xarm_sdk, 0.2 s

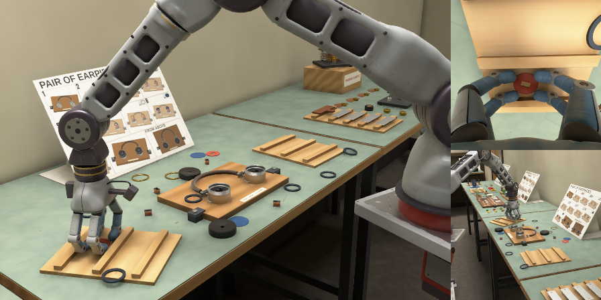R 805 -379 826, 0 0 -100, 69 72 0, 26, tips 18 -21 130, 18 20 131, -18 20 130, -18 -20 131. Camera 1047 502 1336, -49 -80 -34, -85 53 -2
arm.set_servo_cartesian([804.8, -379.4, 825.6, -179.8, 0.1, 136.2])
arm.set_gripper_position(172)
arm.move_thumb(18.4, -21.4, 130.2)
arm.move_index(18.4, 20.1, 130.5)
arm.move_middle(-18.4, 20.0, 130.5)
arm.move_ring(-18.4, -20.0, 130.6)

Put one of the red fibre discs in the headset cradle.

arm.set_servo_cartesian([804.0, -378.9, 826.6, -179.8, 0.1, 136.2])
arm.set_gripper_position(161)
arm.move_thumb(18.4, -22.0, 130.4)
arm.move_index(18.4, 19.0, 130.1)
arm.move_middle(-18.4, 19.0, 130.1)
arm.move_ring(-18.4, -17.7, 130.2)
